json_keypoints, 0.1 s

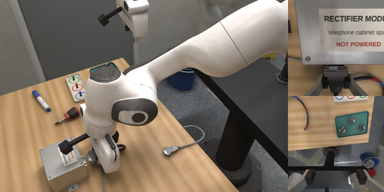R 570 -121 237, 0 0 -100, 0 -100 0, 80. L 794 179 44, 21 2 -98, 12 -99 0, 28. Camera 821 626 670, -27 -68 -68, -93 38 -1
{"right": {"points": [569.7, -120.6, 357.3, 569.7, -70.6, 237.3, 569.7, -170.6, 237.3]}, "left": {"points": [769.1, 176.2, 161.8, 797.0, 155.0, 44.5, 791.5, 202.6, 44.4]}}

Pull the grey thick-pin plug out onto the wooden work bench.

{"right": {"points": [569.9, -120.6, 357.1, 569.9, -70.6, 237.1, 569.9, -170.6, 237.1]}, "left": {"points": [761.9, 175.7, 161.7, 787.8, 168.4, 44.3, 785.5, 188.2, 44.3]}}
